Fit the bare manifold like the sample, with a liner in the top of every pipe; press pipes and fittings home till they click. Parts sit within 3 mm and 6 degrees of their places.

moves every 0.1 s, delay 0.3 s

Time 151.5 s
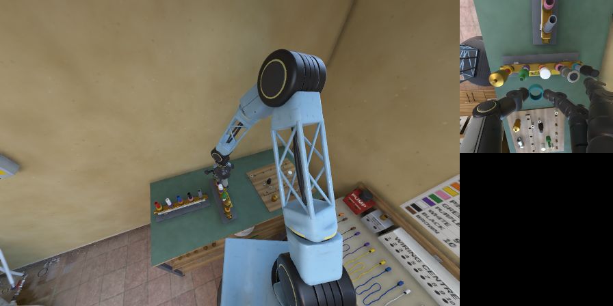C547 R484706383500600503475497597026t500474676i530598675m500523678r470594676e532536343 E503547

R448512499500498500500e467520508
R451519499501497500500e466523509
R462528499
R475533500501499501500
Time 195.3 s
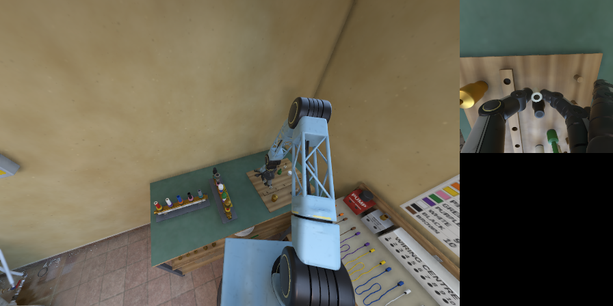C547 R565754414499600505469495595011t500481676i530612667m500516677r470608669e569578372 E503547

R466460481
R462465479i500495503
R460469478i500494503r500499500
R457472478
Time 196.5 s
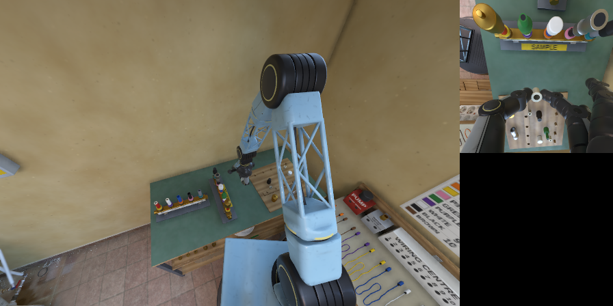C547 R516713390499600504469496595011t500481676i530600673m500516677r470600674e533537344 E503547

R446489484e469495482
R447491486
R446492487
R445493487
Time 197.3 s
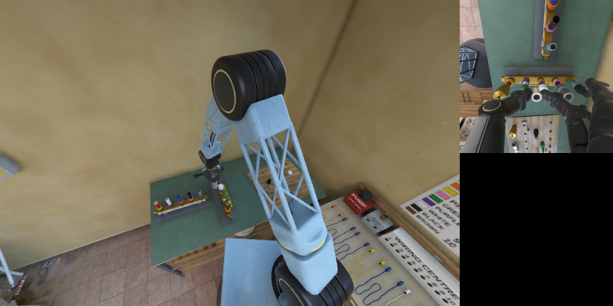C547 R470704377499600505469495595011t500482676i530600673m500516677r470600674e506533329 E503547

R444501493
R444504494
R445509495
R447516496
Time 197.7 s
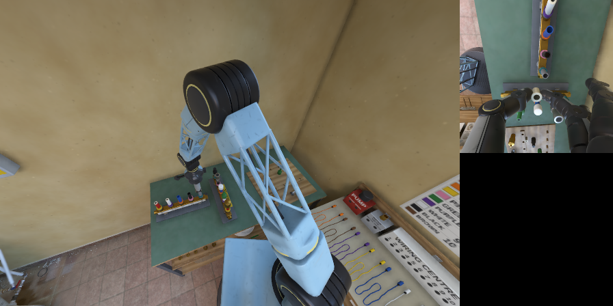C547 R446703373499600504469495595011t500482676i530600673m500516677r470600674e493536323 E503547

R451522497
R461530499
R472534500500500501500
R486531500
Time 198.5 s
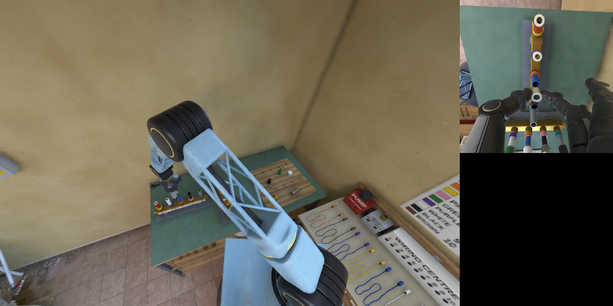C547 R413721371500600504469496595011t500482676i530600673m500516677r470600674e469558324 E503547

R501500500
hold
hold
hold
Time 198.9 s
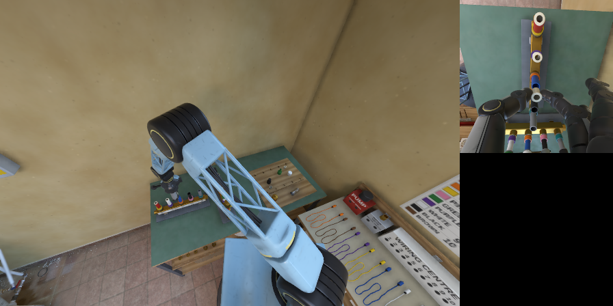C547 R413723371499600504469496595011t500482676i530600673m500516677r470600674e468560325 E503547

R500505501
R501511501
R501513501
R501511500
R500510500
R500509500
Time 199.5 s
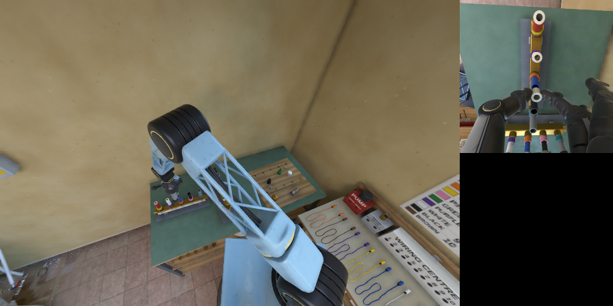C547 R413725371499600504469496595011t500482676i530600673m500516678r470600674e467562326 E503547

R500506500
hold
hold
hold
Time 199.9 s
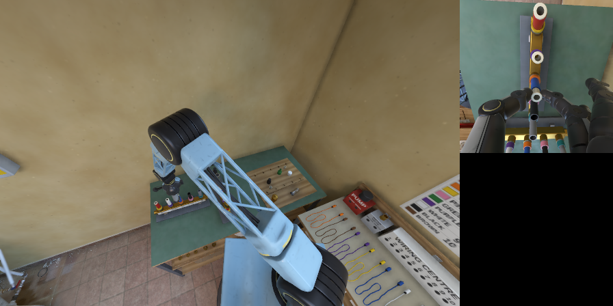C547 R413730371499600504469496595011t500482676i530600673m500516678r470600674e465565327 E503547

R500501500t500504499m500495499
Rt500501500m500498500
R500501500t500499500m500500499
R500502500m500500499
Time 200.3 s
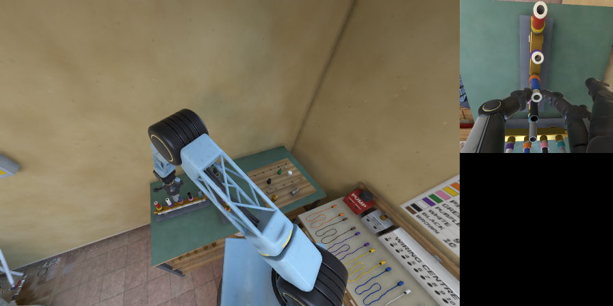C547 R413731371499600504469496595011t500482676i530600673m500516678r470600674e465565327 E503547

Rt500499500m500501499
Rt500498500m500501500
Rt500496500m500503500
Rt500491500i500508496m500507500r500508496
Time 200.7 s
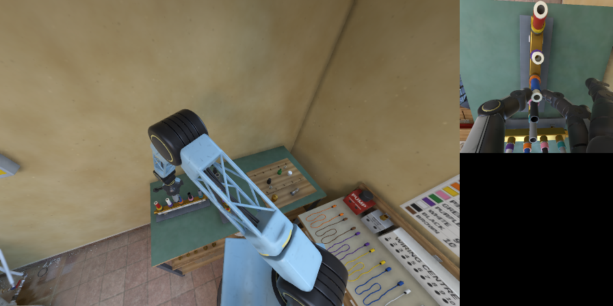C547 R413731371499600504469496595014t500481675i530600673m500518678r470600674e465566327 E503547

R501499501t500488500i500514491m500511500r500515491
R501495500t500491500i500518488m500508500r500516490
R502483500t500496500i500515489r500515489
R506470501500501500500r500511491
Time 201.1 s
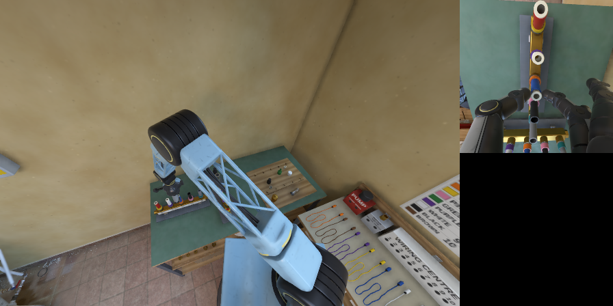C547 R413731371499600504469496595023t500475676i530604672m500522677r470604672e465566327 E503547

R519459504500505500500i500507495r500508494
R532456506500509500500r500505496
R544462509500511500500
R552472511499513499500
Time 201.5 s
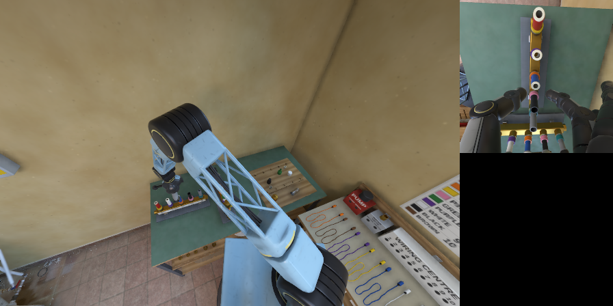C547 R415722372499600505470495595036t500469676i530621660m500528678r470621660e468561326 E503547

R557481513499515499500
R559486514499516500500
R560491513499516500500
R560495513500516499500
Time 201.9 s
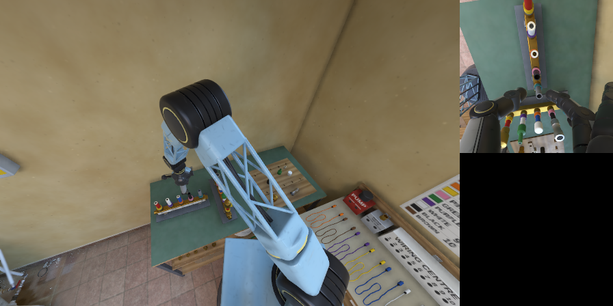C547 R434708376499600505488495599036t500469676i530624657m500528678r470625657e480545323 E503547

R560498513500515499500
R560499513500515499500
R561501513499516500500
R560503514500516500500
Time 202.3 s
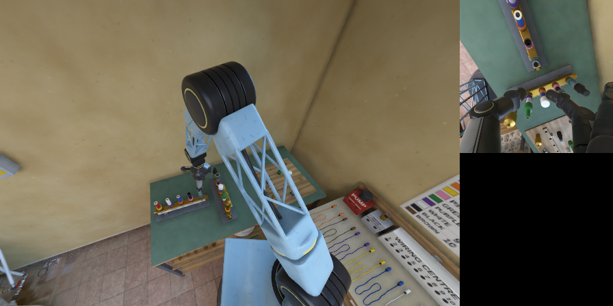C547 R459704381500600505511495599036t500469676i530624657m500528678r470625657e492538324 E503547

R560504514500516499500
R560505513500516499500
R560506513500516500500
R560508513500515500500
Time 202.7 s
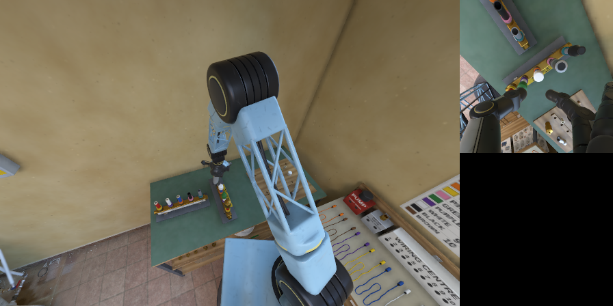C547 R485705387501600505534495594036t500469676i530624657m500528678r470625657e503535329 E503547

R559509513500515500500
R559511513500515500500
R559512513500516499500
R559514513500516499500
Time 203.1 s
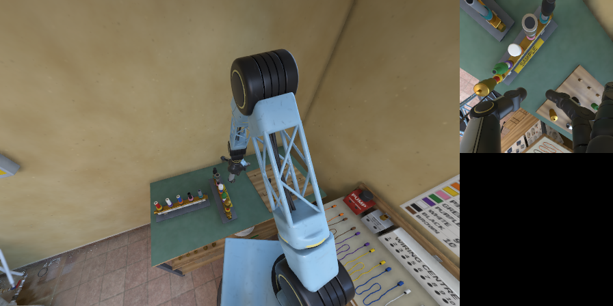C547 R511708393502600504555496583036t500469676i530624657m500528678r470625657e515535335 E503547

R558517512500515500500
R557519513500514500500
R556523513500514500500
R553527512501514500500
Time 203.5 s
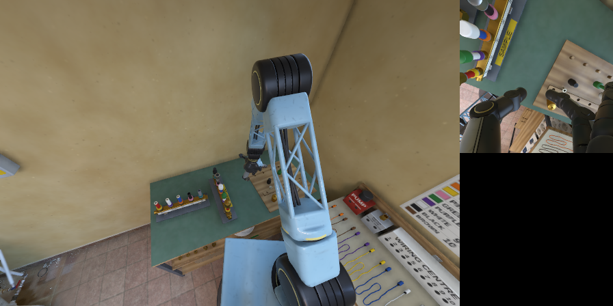C547 R536713398503600503573496568036t500469676i530624657m500528678r470625657e527539344 E503547

R550532511501514499500
R548537510500513499500
R541543509500511500500
R535547508501509500500
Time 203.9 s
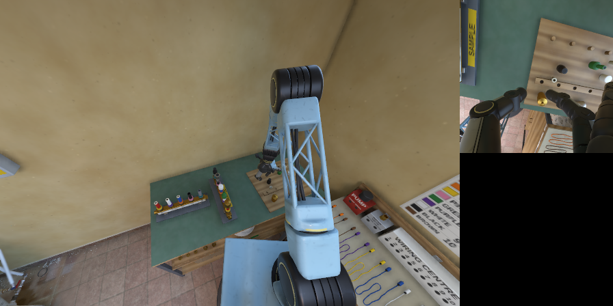C547 R560724403503600502586496551036t500469676i530624657m500528678r470625657e541547354 E503547

R524548505501506500500
R514544503501503500500
R506534502501502499500
R502523500
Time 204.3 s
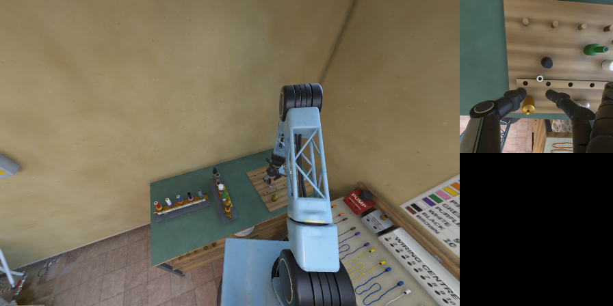C547 R576743406504600501593496537036t500469676i530624657m500528678r470625657e554563366 E503547

R499511500
R499504500
R500500500
hold
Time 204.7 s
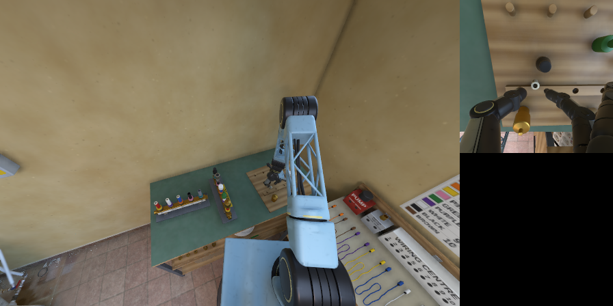C547 R579757407504600501594496535036t500469676i530624657m500528678r470625657e559577372 E503547

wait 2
R500511500t500503500m500498500
R499522500t500505500m500496500
R499525500
R500520501t500504500m500496500
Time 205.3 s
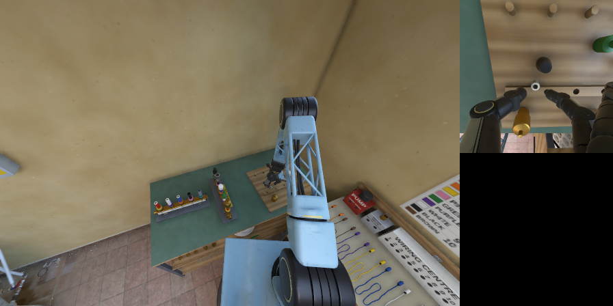C547 R579757407504600501594495535036t500469676i530624657m500528678r470625657e559577373 E503547

R500511499t500504500m500496500
Rt500504500
Rt500504500m500496500
Rt500504500m500496500
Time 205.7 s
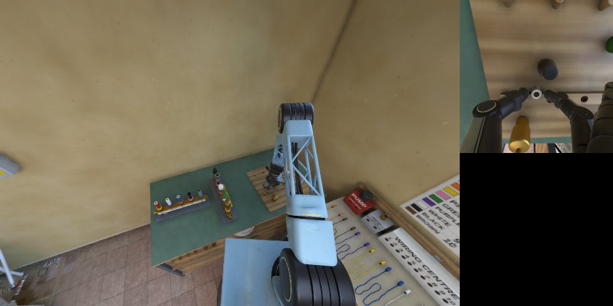C547 R579766407504600501594496535028t500474676i530624657m500525678r470625657e560586376 E503547

Rt500504500
R501501500t500504500m500496500
Rt500504500
Rt500504500m500496500
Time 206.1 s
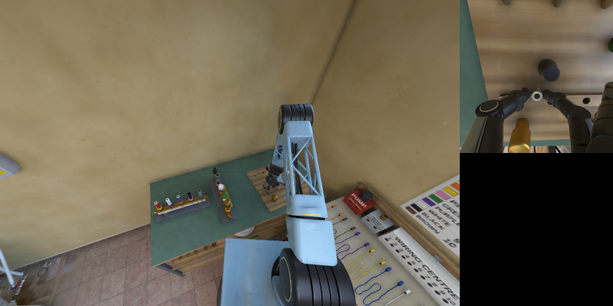C547 R579767407504600501594496535019t500478676i530624657m500520678r470625657e560586376 E503547

R501500499t500501500m500499500
Rt500503499i500498502m500495498r500497503
R501499499t500504498i500494505m500493497r500493506
R499488499t500505498i500492507m500492497r500493506
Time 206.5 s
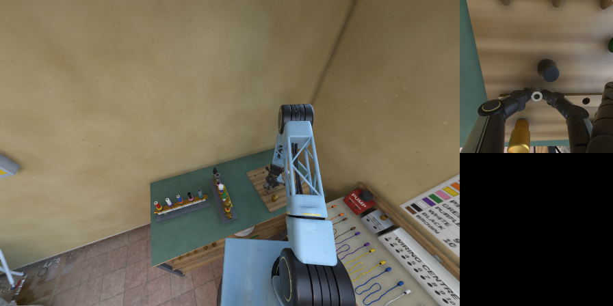C547 R579767407504600501594496535014t500481676i530624657m500518678r470625657e560586376 E503547

R496475499500499500500i500492506m500493498r500492506
R486462497500496500500t500503499i500493506m500496499r500493506
R477455495500493500500i500496503m500497499r500494504
R467455494500490500500i500497502r500496503
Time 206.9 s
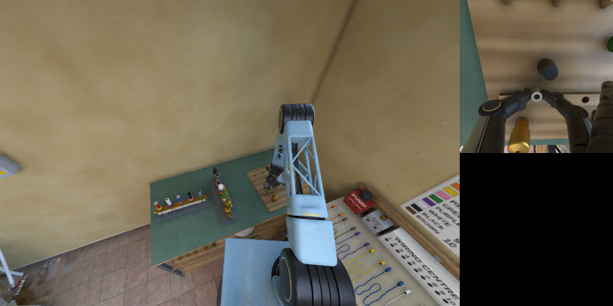C547 R579765407504600501594496535012t500482676i530620661m500517677r470619662e560584375 E503547

R462459492500489500500i500499500m500496499r500499501
R457464490499488500500m500495498r500498501
R454467490499487500500i500497502m500494498r500499500
R452469490499486500500t500504499i500494504m500493498r500500499
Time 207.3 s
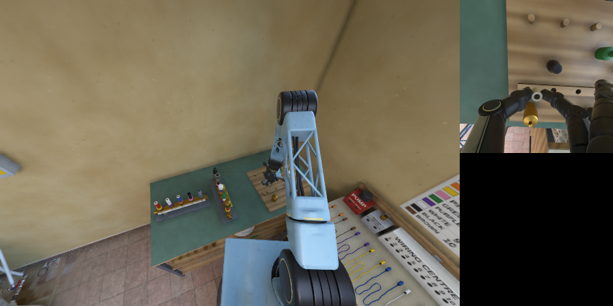C547 R570747405504600503590495544012t500482676i530613667m500517678r470612667e553568369 E503547

R452471490499485500500i500492505r500496502
R451473490499485500500r500492505
R450475490500486500500i500495503
R449476489500486500500i500495502r500493504
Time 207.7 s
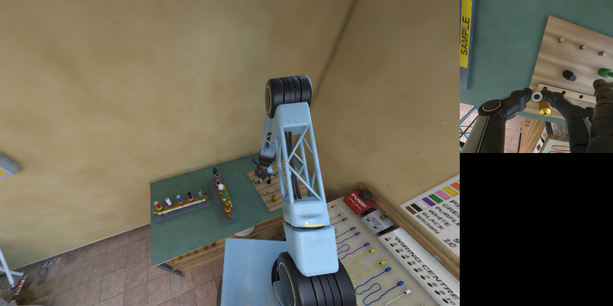C547 R551733401504600503580495560012t500482676i530610668m500517677r470610668e538554360 E503547

R449477488499485500500t500503499i500498501m500496499r500498501
R449478489499485500500i500503498r500503498e478484477
R448479490499485500500i500506497r500506497e480485478
R448479489500485501500t500502499i500506496r500506496e478487477
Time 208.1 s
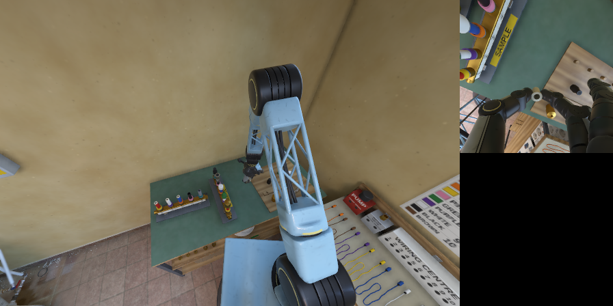C547 R529722397503600504565495576012t500482676i530603672m500516678r470603672e524545349 E503547

R448479489500485501500i500505497r500504497e478487477
R448480489499484500500e480490478
R448481490499484500500e482491479
R447483489500485500500e482493481
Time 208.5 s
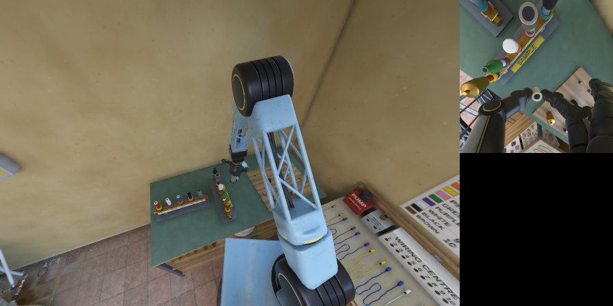C547 R507712392502600504546495589012t500482676i530606670m500517678r470607670e514538339 E503547

R447483488500485500500i500501500r500502500e483494483
R446485488500484500500e483497485
R446489489500484500500e483500487
R445492489500484500500r500501499e482504490
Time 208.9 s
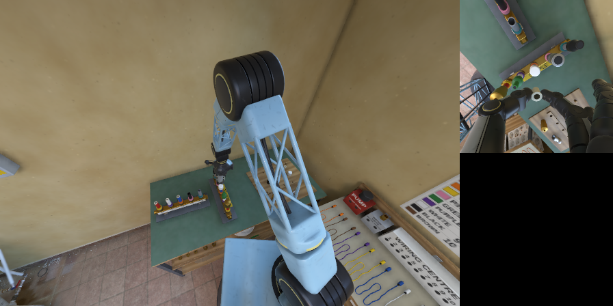C547 R484704388501600505524495597012t500481676i530609668m500517678r470609668e505534330 E503547

R445496488499484501500i500501499r500503497e480507493
R445503488499484501500e478511497
R446510489500484500500r500499500e476516502
R452522490501486500500t500503499i500499500r500497502e474522506
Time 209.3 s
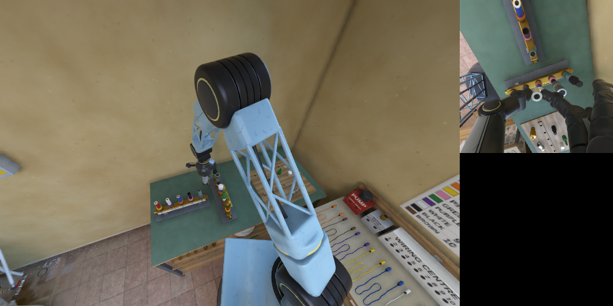C547 R461699383501600505501495600012t500481676i530611668m500517678r470611668e497534324 E503547

R459532491500488501500t500504499i500498501m500495498r500496503e472528510
R471541494500491501500i500496502m500494498r500496503e474531513
R483542497500495501500i500495503m500493498r500495503
R492535499t500505498i500494504m500493497r500494503
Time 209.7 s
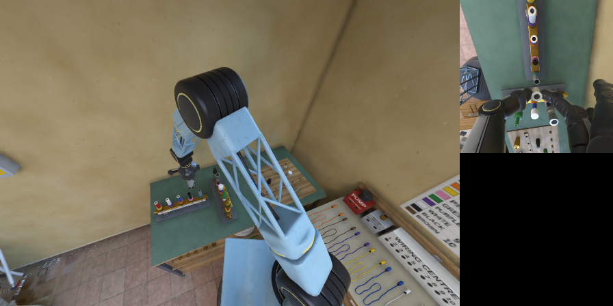C547 R438703379500600504478496597012t500481676i530611667m500517678r470612667e487541324 E503547

R498524499501499501500i500494504r500494503
R500512500i500495503r500495503
Rt500504499m500494498
Rt500502500i500502499m500496499r500502499
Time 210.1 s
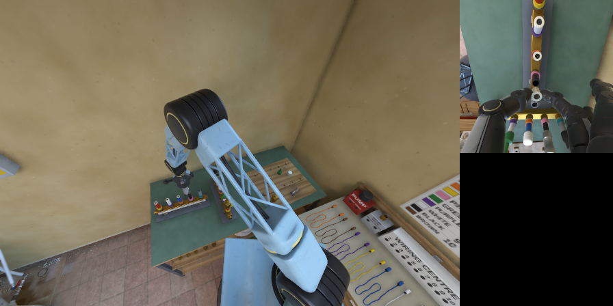C547 R429720376499600503469497595012t500481676i530606670m500516678r470606670e477554329 E503547

Ri500505497r500505497
Rt500503499i500506496r500506496
Ri500505497r500505497
hold
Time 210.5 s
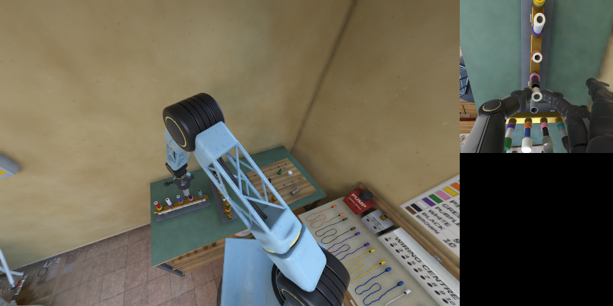C547 R429723377499600504468496595012t500481676i530602673m500516678r470602673e476556330 E503547

Ri500503498r500503499
R501501500
R501505500
R502510501
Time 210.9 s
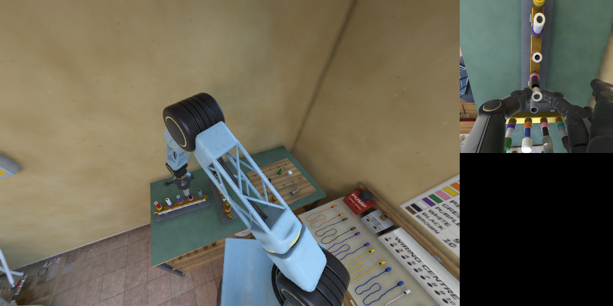C547 R429723377499600504468495595012t500482676i530609669m500517678r470608669e476556330 E503547

R501512501r500501499
R501512500
R500511499
R500509500
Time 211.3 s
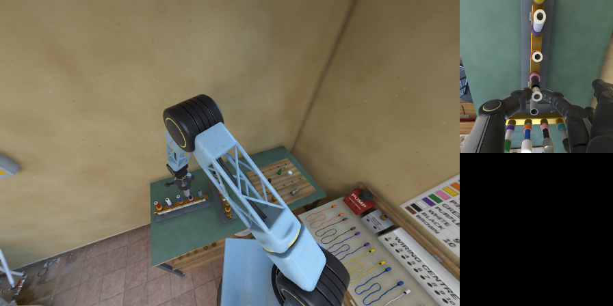C547 R430726377499600504469495595012t500482676i530610668m500517678r470610668e475558331 E503547

R500506500
R501502500
hold
hold
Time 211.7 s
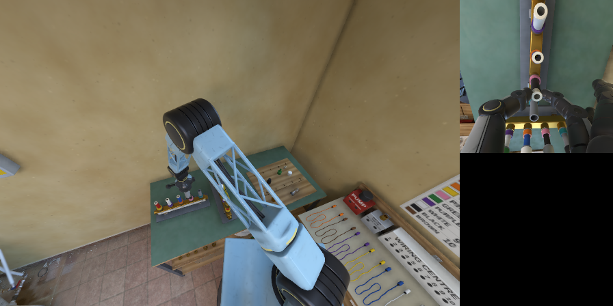C547 R429730377499600504468495595012t500482676i530610668m500517678r470611667e474561333 E503547

R500501500t500502500m500496499r500499500
R500501500t500501500m500499500r500499500
R501502500t500499500m500501500r500501500
Rr500501500
R500502500t500499500m500501500
R500502500t500498500m500501500
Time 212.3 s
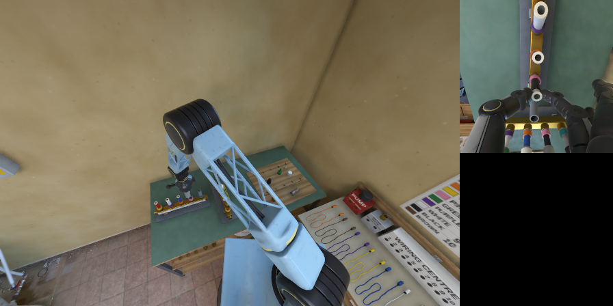C547 R429731377499600504469495595012t500481676i530610668m500517678r470610668e473561333 E503547

Rt500496500m500503500
Rt500491500i500505497m500508500r500505497
Rt500487500i500510493m500511500r500509493
Rt500490500i500511492m500507500r500510492
